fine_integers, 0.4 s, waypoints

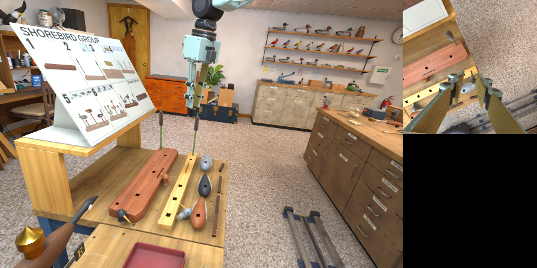R 934 -580 1073, 9 -4 -100, -53 -85 -1, 31. Camera 780 215 1254, 12 -92 -37, -98 -17 9
93375,-58012,107313,29998,-8587,1480,3082

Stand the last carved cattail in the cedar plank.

91326,-58375,105438,30563,-7879,301,3082
